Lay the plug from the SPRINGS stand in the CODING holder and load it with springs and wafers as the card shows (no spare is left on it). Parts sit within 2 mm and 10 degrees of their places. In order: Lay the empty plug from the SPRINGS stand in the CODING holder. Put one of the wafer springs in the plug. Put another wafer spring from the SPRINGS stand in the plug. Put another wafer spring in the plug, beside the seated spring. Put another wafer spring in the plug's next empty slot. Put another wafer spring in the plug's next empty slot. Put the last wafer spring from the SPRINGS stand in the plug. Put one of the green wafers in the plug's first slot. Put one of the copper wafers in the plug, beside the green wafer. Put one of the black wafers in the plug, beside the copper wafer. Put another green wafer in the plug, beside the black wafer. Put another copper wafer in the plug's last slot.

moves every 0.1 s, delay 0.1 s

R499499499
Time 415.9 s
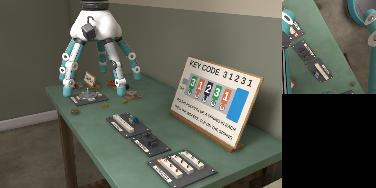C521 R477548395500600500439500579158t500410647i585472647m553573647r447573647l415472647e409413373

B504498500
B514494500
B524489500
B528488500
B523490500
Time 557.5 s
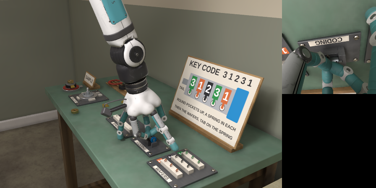C521 R506599423523597508555480582000t500495633i589471645m505504634r494504634l400467640e449448397

R500499500
hold
R499500500
hold
R499499500
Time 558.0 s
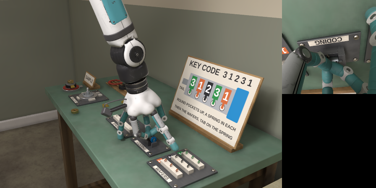C521 R506599423523597508555480582000t500495633i589471645m505504634r494504634l400467640e449448397

hold
hold
hold
R500499499
hold
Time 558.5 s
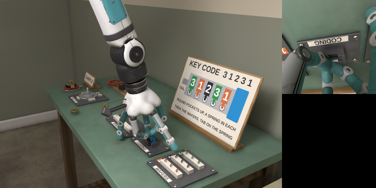C521 R506599423523597508555480582000t500495633i589471645m505504634r494504634l400467640e449448397

R500499498
hold
hold
hold
hold
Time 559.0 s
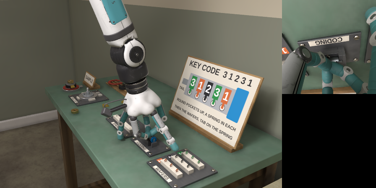C521 R506599423523597508554480582000t500495633i589471645m505504634r494504634l400467640e449448397

hold
R500500499
hold
hold
hold
hold
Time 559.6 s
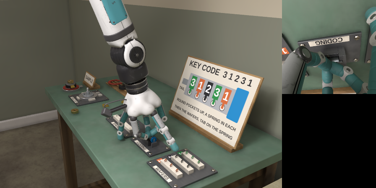C521 R506599423523597508554480582000t500495633i589471645m505504634r494504634l400467640e449448397

hold
Rt500509491i511497494m492493492r508493491l495499496
Rt500499500i516495491m498501500r502500500l494498496
Rt500496500m500504499r500503499l490497492
Rt500493500i512496491m502506499r499506499
Rt500491499i510497492m503508498r497508498l492497493
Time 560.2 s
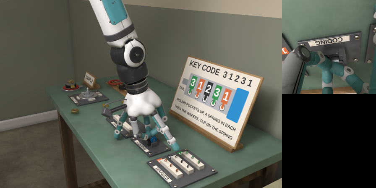C521 R507599423523597508554480582000t500493633i602467638m506505634r493505634l395466637e449448397

Rt500492500m504507499r497507499
Ri505498496m503505500l497499497
hold
hold
Rl498500498
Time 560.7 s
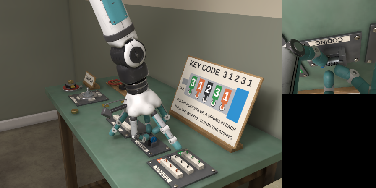C521 R506599423523597508554480582018t500483633i613463629m510514633r490514633l389464631e449448397

hold
R499498500l497499497
R499497500
R499496499
R500496499
R500496499
hold
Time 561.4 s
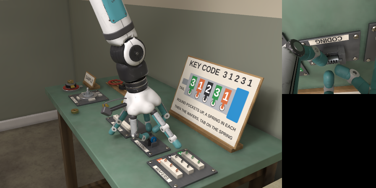C521 R506598423523597508554480582018t500483633i612463630m510514633r490514633l388464630e449447397

R499498499
hold
hold
hold
R499496499500496501500t500504500m498497500r502497500l499500499
R499493500499491501500t500505500m497496500r503496500
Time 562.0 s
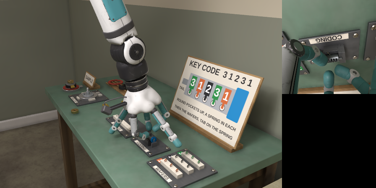C521 R506597423523597508554480582018t500483633i612463630m510514633r490514633l388464630e448447397

R496492505498483501500t500501500m499500500r501500500
R491493513497476501500t500504497i499501501m497497497r503497497l500500499
R485494524495470502500t500501500i500500499m499499500r501499500l498499498
R479496533495465502500t500503499i500500499m498498499r502498499l498499498
R475498539494461502500t500505497i496501503m497496497r503496497l500499500
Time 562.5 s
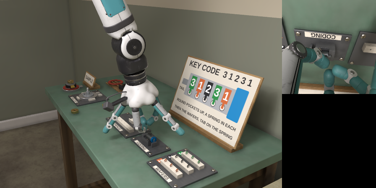C521 R503594429517598510523486596009t500488631i611464631m507510631r493510631l391465632e446445398

R474499540494458502500t500508494i495502504m495493494r505493494l504501504
R474499540494458502500t500499502i501500500m500500501r500500501l497499497
R474499540494458503500l497499497
R473500541494460503500t500495504i504499497
R474503539495463502500
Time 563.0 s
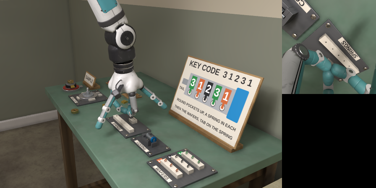C521 R489594450506600507450497586004t500491631i611464631m507508632r493508631l389464631e440447411

R479507532496467502500l499500499
R485511522496473502500
R493512510498481501500
R498511502499488501500
R500507499500494501500
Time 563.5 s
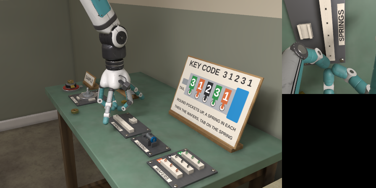C521 R479599465501600500412500547007t500488632i612464630m507509633r493509632l387463629e435454421

R500504499500498500500
hold
R500500498
hold
hold
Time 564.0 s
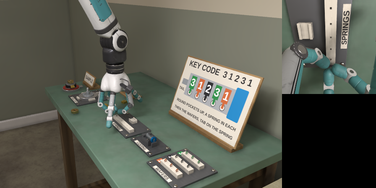C521 R479601465500600500409500542007t500488632i612464630m507509633r493509632l387463629e436457422

hold
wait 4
R500501497
R500503496
R500503496
R500502497
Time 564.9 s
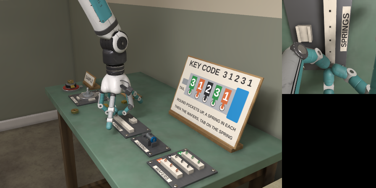C521 R479602465500600500409500542007t500488632i612464630m507509633r493509632l387463629e436457421

R499501498
R499501498
hold
R500499499
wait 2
Rt500502500m499499500r501499500
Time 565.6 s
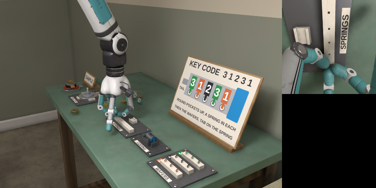C521 R479603464500600500409500542007t500488632i612464630m507509633r493509632l387463629e437458422

Rt500505500m497496500r503497500
hold
Rt500505500m496496500r504496500
Rt500504500m495495501r505495502
Rt500504496i499500500m495496495r504496496l502501502
Rt500511490i497501502m492491489r508491490l505502505
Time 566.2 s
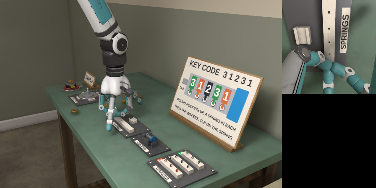C521 R479603464500600500409500542000t500494633i612464630m506506635r495505634l387463629e437458422

Rt500513488i495501504m491490487r508491488l506502505
R500498499i496501503l506502505
Rt500513489i498500501r509490489l506502505
Rt500513488m490489488r509490488l506502505
Rt500514488i501500499m490489487r510489488l506502504
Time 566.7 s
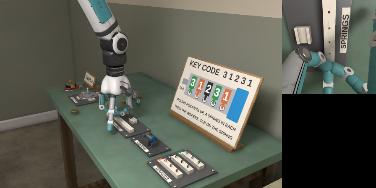C521 R479603464500600500409500542000t500495632i602467638m506505633r495504633l394466635e437458422

R499498499t500514487m489488487r510489487l504501503
Rt500515486i502500498m489488486l503501502
R499498499l504501502
Ri503499498m489487485r511488486l503501502
Rt500516485m488487485l503501502
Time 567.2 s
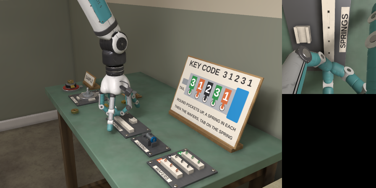C521 R479603464500600500409500542000t500495632i598468641m506505633r495504633l401468640e436457422

Rt500516484i503499498m488487484r511487485l504501502
Rt500517484m488486484l503501501
Rt500517483m488486483r512487484l502501501
Ri499500500m487486483l503501502
Rl505501502
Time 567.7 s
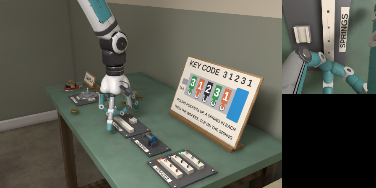C521 R479603464500600500409500542000t500495632i601467640m506505633r495504633l406469643e436457422

Rl504501502
Ri496501502
Ri494502503l501501500
Ri494502504
Ri494502503
hold
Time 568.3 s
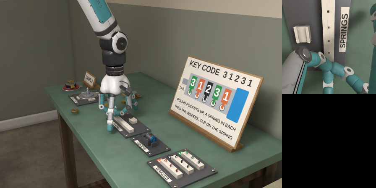C521 R479603464500600500409500542000t500495632i595469643m506505633r495504633l411471645e436457422

Ri498501501
Ri498501501
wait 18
R500498499
hold
R500497499
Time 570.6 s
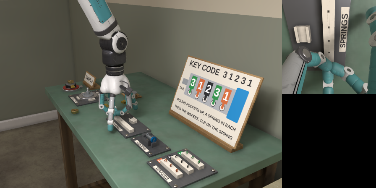C521 R479602464500600500409500542000t500495632i589471645m506505633r495504633l411471645e436457422

R500496499
R500493498
R500489497
R502486495
R510487487
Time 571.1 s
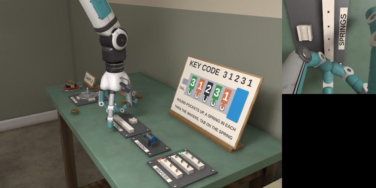C521 R479599464500600500409500542000t500495632i589471645m506505633r495504633l411471645e436455421

R518490477499501500500
R523493472497503500500
R523497470495505499500
R523499470493506499500
R524499470492507499500
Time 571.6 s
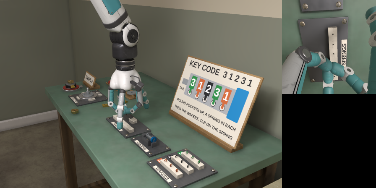C521 R489596451501600495411503546000t500495632i589471645m506505633r495504633l411471645e440452415

R524499470491508499500
R524499470491509499500
R523499471491508499500
R522499472491508498500
R517500478492507498500
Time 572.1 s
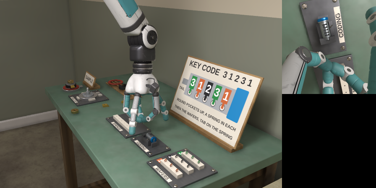C521 R502595435500598479419513558000t500495632i589471645m506505633r495504633l411471645e446457410

R512499484493506499500
R507499490495504500500
R504499494497503499500
R502499496
hold
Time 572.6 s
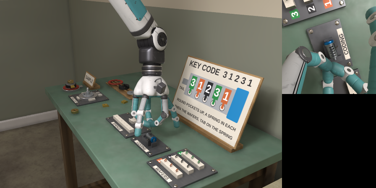C521 R508595429499595470425520563000t500495632i589471645m506505633r495504633l411471645e449462409

hold
hold
R500499500500502499500
R500499499499506498500
R500500498499511497500
R499500498500515496500
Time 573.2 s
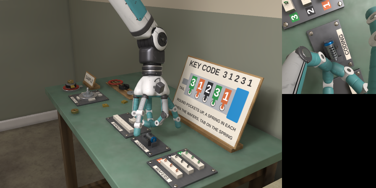C521 R508595428499595469430522568000t500495632i589471645m506505633r495504633l411471645e449462409

R500499498500519494500
R501498498499523492500
R501499497499526491500
R500499497499528490500
R500499497499530490500
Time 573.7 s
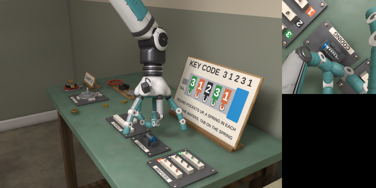C521 R508595428499595468466530589000t500495632i589471645m506505633r495504633l411471645e449463409

R501499497499531489500
R501499497499532489500
R501498497500532489500
R501498497500531489500
R500499497499529490500
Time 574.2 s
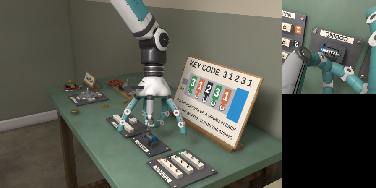C521 R509595427499594467527532591000t500495632i589471645m506505633r495504633l411471645e449463409

R500499497499527491500
R500499497499524491500
R501498497499521492500
R500499498499517494500
R500499499500512496500
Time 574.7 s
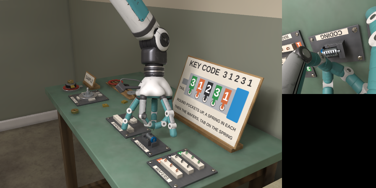C521 R509595426499594466569526568000t500495632i589471645m506505633r495504633l411471645e450463408

R500499499500507497500
R500499499500504498500
hold
hold
hold
R499499498502499500500
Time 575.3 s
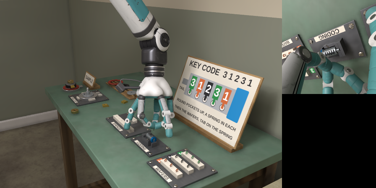C521 R509595426499594466576523560000t500495632i589471645m506505633r495504633l411471645e450463409

R498499496505497500500
R498499495508495499500
R497500494511494499500
R496501493513493499500
R496501491515491498500
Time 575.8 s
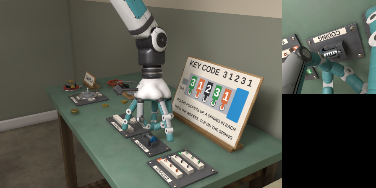C521 R508595424502598478571514569000t500495632i589471645m506505633r495504633l411471645e449458405

R496501492516491498500
R496502493515492498500
R498503494514492498500
R499502496512493499500
R499501498508495499500
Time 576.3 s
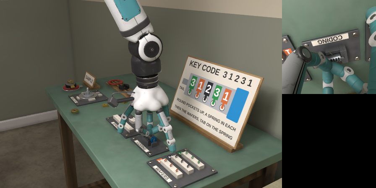C521 R507597422507600506560491580000t500495632i589471645m506505633r495504633l411471645e451450396

R499501499505496499500
R499501499503498500500
hold
R500500499
hold
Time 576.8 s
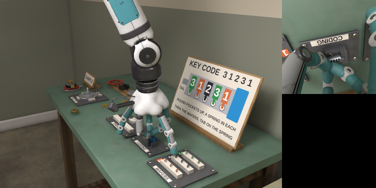C521 R507598422507599513556485581000t500495632i589471645m506505633r495504633l411471645e452450393

hold
hold
R499499500
R498499500
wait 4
R500499499
hold
hold
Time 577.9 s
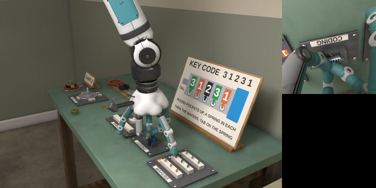C521 R507598422507599513556485581000t500495632i589471645m506505633r495504633l411471645e452450393

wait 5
R499499500
hold
hold
hold
R500499499
hold
hold
hold
R499500499
hold
R499501499
